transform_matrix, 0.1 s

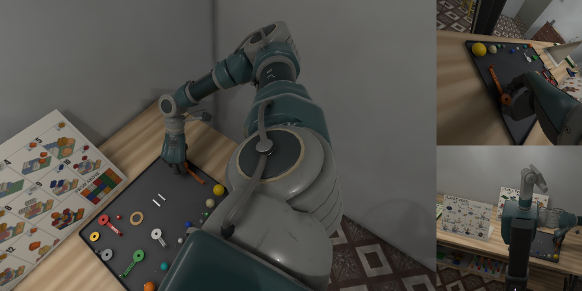R 354 -305 23, -1 -1 -100, -39 92 0, 23, tips 15 27 124, 24 66 125, 6 64 125, -10 41 62, -21 39 57. Base. Head -62 58. Camera 85 -66 694, 25 -47 -85, -88 -47 0
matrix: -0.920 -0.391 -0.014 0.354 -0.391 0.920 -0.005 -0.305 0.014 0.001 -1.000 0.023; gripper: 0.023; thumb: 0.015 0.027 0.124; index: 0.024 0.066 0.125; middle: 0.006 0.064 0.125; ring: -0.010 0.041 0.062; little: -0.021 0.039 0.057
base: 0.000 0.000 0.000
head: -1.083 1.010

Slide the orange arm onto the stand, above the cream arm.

matrix: -0.920 -0.392 -0.013 0.354 -0.392 0.920 -0.005 -0.305 0.014 0.001 -1.000 0.024; gripper: 0.008; thumb: 0.016 0.042 0.120; index: 0.023 0.059 0.123; middle: 0.006 0.058 0.123; ring: -0.010 0.041 0.059; little: -0.020 0.039 0.055
